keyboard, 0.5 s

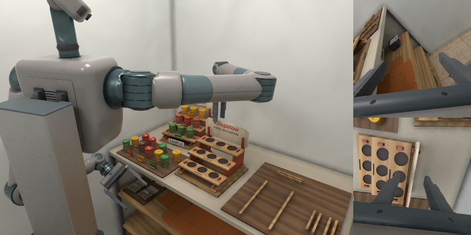R 213 484 1158, 0 100 0, 68 0 74, 58. L -216 760 891, 77 44 -47, -64 50 -58, 128. Base. Camera 1629, -1 38 92, 100 2 0

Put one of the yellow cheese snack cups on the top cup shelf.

R> a72 f30 s33 q16
